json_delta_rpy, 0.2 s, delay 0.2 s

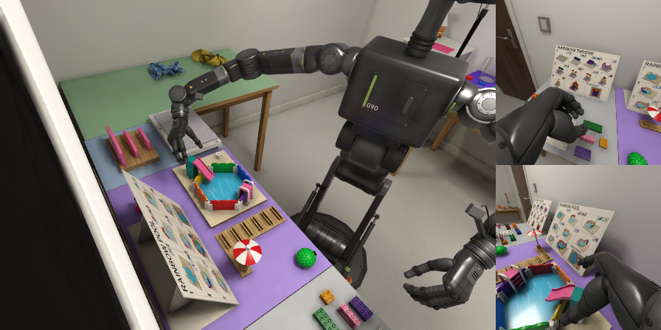R 405 -522 150, 0 60 -80, 97 21 16, 96, tips 15 -12 123, 24 104 125, 6 106 126, -10 40 70, -22 39 61. L 488 241 264, 16 -62 -77, -97 -26 0, 18, tips 15 -30 125, 21 -63 125, 4 -63 126, -12 -63 122, -27 -65 109. Base. Camera 965 69 884, -61 -38 -70, -58 81 8

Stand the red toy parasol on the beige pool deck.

{"right": {"position": {"x": 2.9, "y": 5.6, "z": 0.3}, "rotation": {"roll": -0.8, "pitch": -0.1, "yaw": 0.3}, "thumb": {"thumb_x": 0.0, "thumb_y": 1.7, "thumb_z": 0.3}, "index": {"index_x": -0.1, "index_y": -1.3, "index_z": 0.1}}}
